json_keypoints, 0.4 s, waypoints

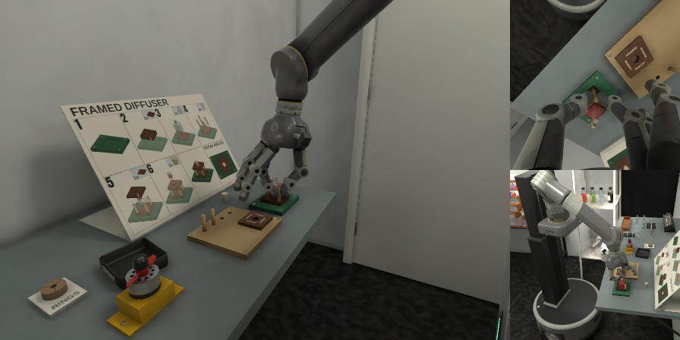R 569 -246 55, 6 10 -99, 52 85 12, 0, tips 0 -13 175, 30 95 176, 0 11 178, -30 95 176. Camera 179 242 306, 66 -68 -31, -73 -69 -2
{"arm": {"points": [561.0, -258.1, 174.2, 563.4, -254.5, 53.9, 573.9, -237.4, 56.3], "thumb": [0.0, -12.5, 174.7], "index": [30.3, 94.7, 176.0], "middle": [0.0, 11.0, 177.8], "ring": [-30.3, 94.8, 175.6]}}

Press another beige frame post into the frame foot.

{"arm": {"points": [561.8, -256.9, 173.6, 563.0, -255.0, 53.2, 574.0, -237.1, 55.4], "thumb": [0.0, -13.7, 174.8], "index": [30.3, 94.6, 176.0], "middle": [0.0, 12.3, 177.9], "ring": [-30.3, 95.2, 175.6]}}
